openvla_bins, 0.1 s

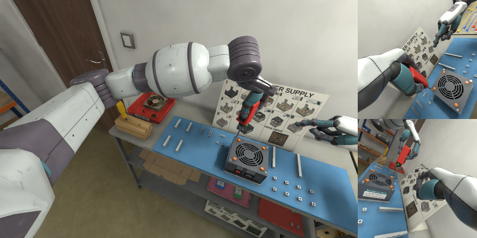R 523 73 596, -32 37 87, -58 -81 13, 0, tips 44 96 117, 40 136 150, 7 50 80. L 267 -31 583, 0 69 72, -82 42 -40, 36, tips 22 -30 153, 30 -86 154, 6 -86 154. Base. Head 20 46. Camera 1522, 0 -70 -71

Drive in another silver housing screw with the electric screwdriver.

128 128 128 128 128 128 0 128 128 128 128 128 128 128 128 128 128 128 128 128 128 128 45 128 128 128 128 128 128 128 128 128 128 128 128 128 128
